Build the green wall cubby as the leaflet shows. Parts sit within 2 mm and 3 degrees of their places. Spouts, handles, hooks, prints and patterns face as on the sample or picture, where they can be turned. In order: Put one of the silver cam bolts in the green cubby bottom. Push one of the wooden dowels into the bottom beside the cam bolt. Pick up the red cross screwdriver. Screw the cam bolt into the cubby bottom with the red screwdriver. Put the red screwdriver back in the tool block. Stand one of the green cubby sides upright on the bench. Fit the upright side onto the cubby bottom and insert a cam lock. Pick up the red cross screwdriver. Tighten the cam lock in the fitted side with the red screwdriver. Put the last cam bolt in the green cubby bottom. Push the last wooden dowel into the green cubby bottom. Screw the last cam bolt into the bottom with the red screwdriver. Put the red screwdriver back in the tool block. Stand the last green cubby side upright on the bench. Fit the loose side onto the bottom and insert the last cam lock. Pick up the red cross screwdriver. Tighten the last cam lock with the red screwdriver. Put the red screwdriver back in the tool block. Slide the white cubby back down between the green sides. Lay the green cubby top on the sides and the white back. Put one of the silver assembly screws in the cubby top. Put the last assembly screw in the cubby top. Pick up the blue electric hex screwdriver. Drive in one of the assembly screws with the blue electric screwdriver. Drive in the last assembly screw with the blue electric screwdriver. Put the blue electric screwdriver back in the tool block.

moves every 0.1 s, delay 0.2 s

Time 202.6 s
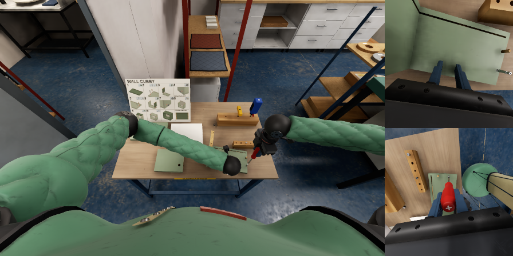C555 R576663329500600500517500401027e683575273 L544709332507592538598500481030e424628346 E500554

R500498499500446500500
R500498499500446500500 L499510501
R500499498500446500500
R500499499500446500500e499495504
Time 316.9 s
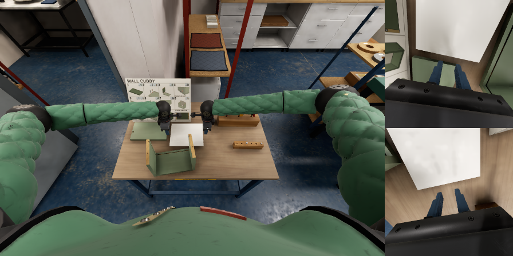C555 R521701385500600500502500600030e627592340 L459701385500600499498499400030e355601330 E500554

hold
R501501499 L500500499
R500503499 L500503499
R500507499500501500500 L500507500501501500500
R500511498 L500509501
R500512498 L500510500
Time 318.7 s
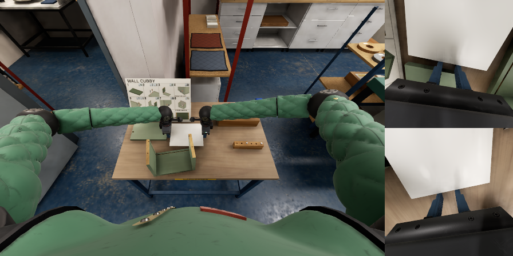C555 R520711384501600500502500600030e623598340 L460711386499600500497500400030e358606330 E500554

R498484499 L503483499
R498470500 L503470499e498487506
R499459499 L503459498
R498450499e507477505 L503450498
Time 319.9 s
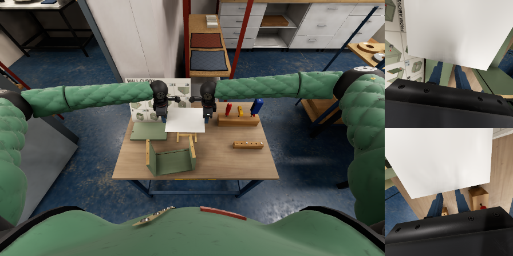C555 R519664381501600500506500600030e633574342 L459664385499600500494500400030e347584331 E500554

R488471468500509501500e501496501 L496471485499510499500
R486477462500511501500e497500502 L495477483499512499500
R483482456500513501500e495504503 L494481481500513499500
R480487449500515501500e490508505 L494487476500515499500
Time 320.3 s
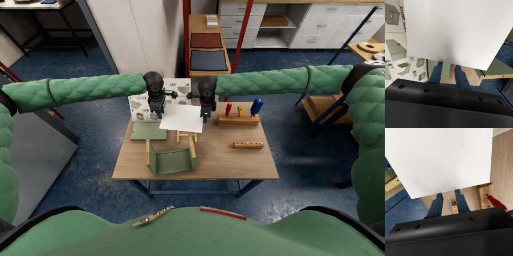C555 R514652368501600500519500598030e634571342 L456652380499600500481500402030e342578329 E500554

R477492443500517502500e486513506 L494492474499517499500
R475495441500518502500 L494495472499518499500
R473497440500518501500 L495497471499518499500
R472499440500518501500 L496499470499518499500
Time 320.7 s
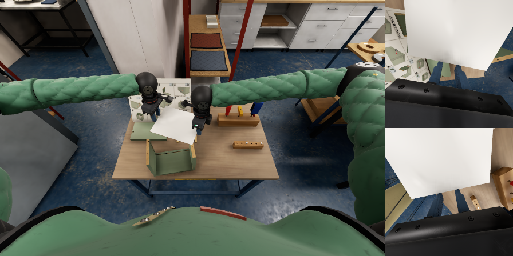C555 R507649349501600500539500592030e631574344 L452649372499600500461500408030e338575325 E500554

R473501445500517501500 L497501471499517499500
R478506456500514502500e473524506 L500507475499514499500
R485512472501509502500 L502513482500509499500
R492518485500505501500 L503519489499505499500
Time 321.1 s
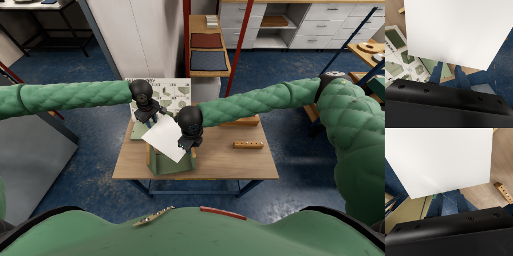C555 R495651323501600500563499578030e617587349 L449651360499600500438500422030e333574319 E500554

R496522494500502501500 L504521493499503499500
R498519500 L504519495
R499514501 L503515496
R499508501 L503509496
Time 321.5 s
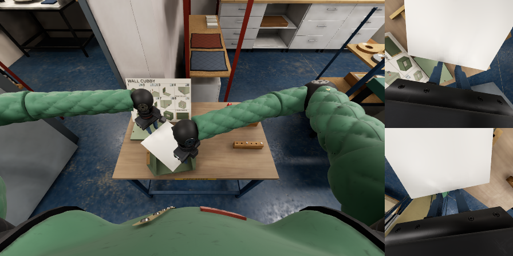C555 R493660319501600499566500575030e614594348 L448660358499600501434500425030e333578318 E500554

R499503501 L503503496
hold
R499499501
hold
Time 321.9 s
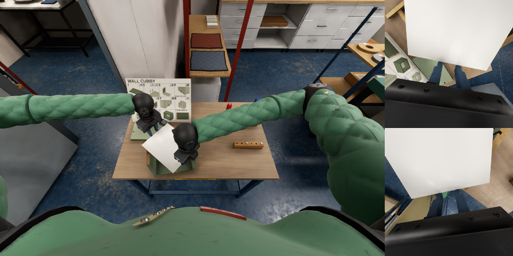C555 R493663319501600499566500575030e614595347 L448663358499600501434500425030e333580317 E500554

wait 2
R499500501 L504500496
R499502501 L504502496
R499506501 L503506496e504502504
R499509501 L503509496
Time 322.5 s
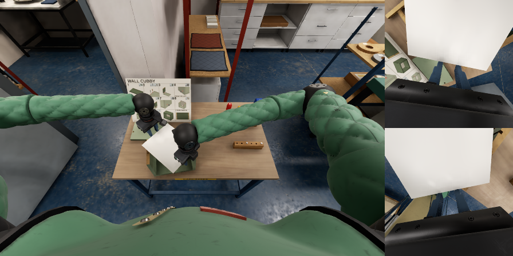C555 R493663319501600499566500575030e614596347 L448663358499600501434500425030e333580317 E500554

R499509501 L503509496
R499506501 L503507497
R499503501 L503504497
R499501501
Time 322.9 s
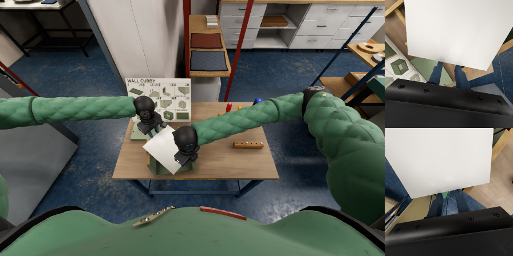C555 R493667319501600499566500575030e614598346 L448667358499600501434500425030e334581317 E500554

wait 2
R500499500 L503499497
R501499499 L502499498
R503499498 L499499500
R506496496 L496496502
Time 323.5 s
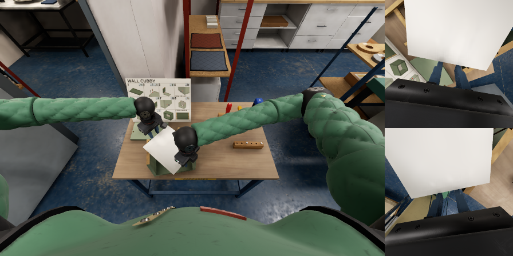C555 R493668319501600499566500575030e614599346 L448668358499600500434500425030e334581318 E500554

R508487493e507491500 L494487504
R508479492e507487502 L494478504
R506481494e505489502 L496480503
R504488497 L498488502
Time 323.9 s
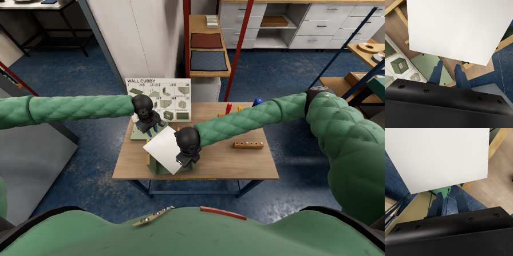C555 R496664316500600500566500575030e616596345 L446664360500600500434500425030e332579316 E500554

R502494498 L500494501
hold
hold
hold
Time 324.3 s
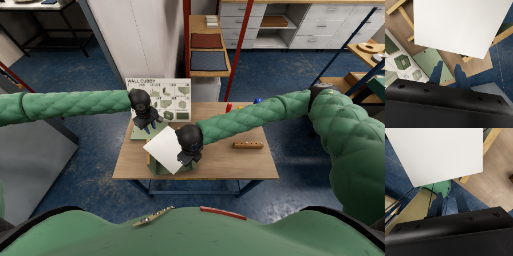C555 R496661316500600500566500575030e617594346 L445660361500600500434500425030e331577316 E500554

hold
hold
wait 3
B500502500
B500509500
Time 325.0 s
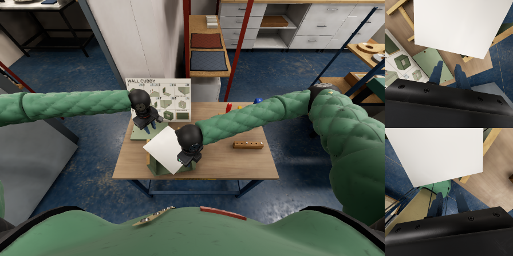C555 R496661316500600500566500575030e617594346 L445660361500600500434500425030e331577316 E500554

R501499498 B500518500
B500527500
B500535500
B500541500
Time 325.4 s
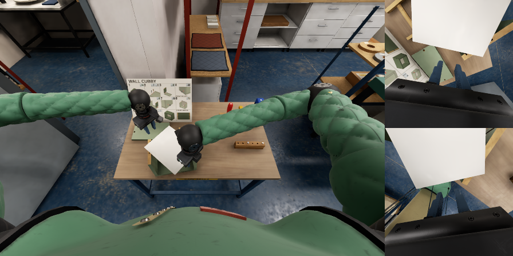C555 R495661316500600500566500575030e613595346 L444660361499600500434499425030e327577316 E500554

B500546500
R500499499 B500548500
B499550501
B499549501
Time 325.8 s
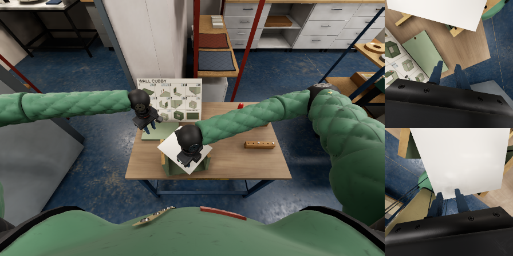C555 R496661316500600500566500575030e614595346 L445661361500600500434500425030e328577316 E500554

B500545500
B500541500
B500535500
B500526500
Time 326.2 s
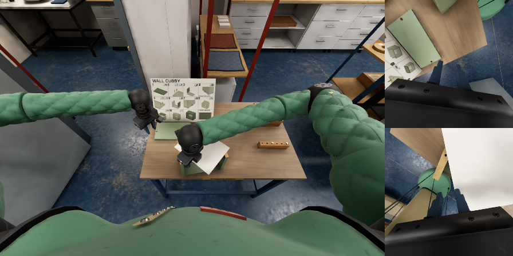C555 R497661316500600500566500575030e616594346 L445661361500600500434500425030e330577316 E500554

B500517500
R503499499
hold
hold
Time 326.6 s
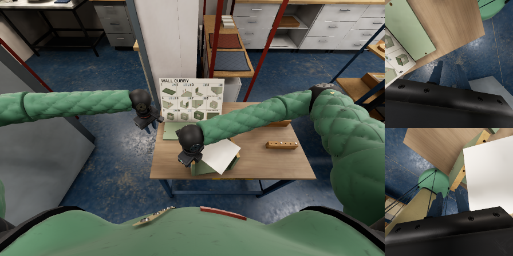C555 R498661316501600500566500575030e620594345 L446661361500600500434500425030e333577316 E500554

hold
hold
hold
hold
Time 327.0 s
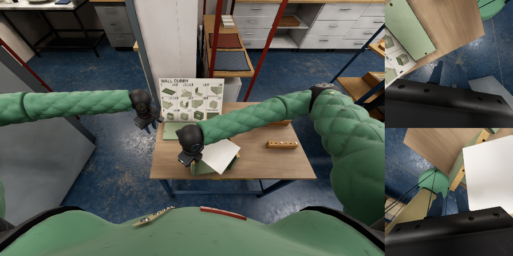C555 R496661316500600500566500575030e616595346 L445660361499600500434500425030e330577316 E500554

hold
hold
R505499503497500503500 L502498499
R509499508493500506500
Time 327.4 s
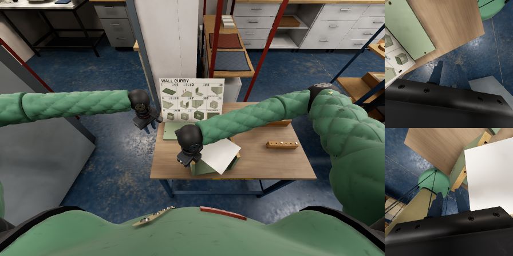C555 R497661316500600500566500575030e618595346 L445661361500600500434500425030e331577316 E500554

R515498517487500511500
R520498524482500516500
R525498529478500519500
R527496531476500520497
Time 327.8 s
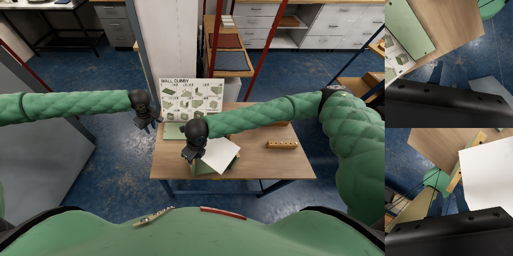C555 R501660321488598486565519574030e635592335 L445660361500600500434500425030e331577316 E500554

R528495535475501521500
R527494534476501521500
R527493534476500522500
R527493534476500521500
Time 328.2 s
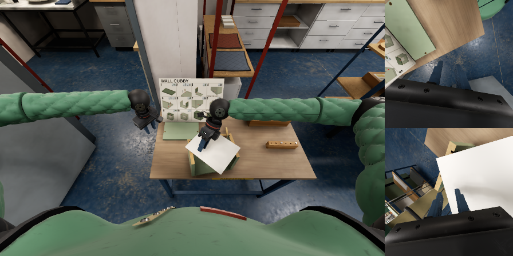C555 R512659336460579454553561559027e652593319 L444660361500600500434500425030e330577316 E500554

R528495535475500521500
R527497533476500521500
R525505530478500520500e482529502
R522512527479499518500e476530506
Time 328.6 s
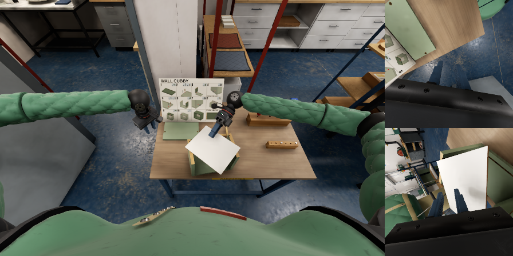C555 R524657351440542432528591531027e653602312 L444660361500600500434500425030e330577315 E500554

R516518520483499514500e473530507
R510521512488499510500e474527506
R505516504493499506500e480519506
R502508500496500503500
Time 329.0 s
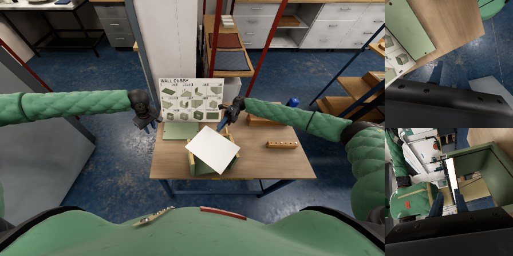C555 R533662362434509426506600507027e647611313 L444660361499600500434500425030e330577315 E500554

R500502499
hold
hold
hold
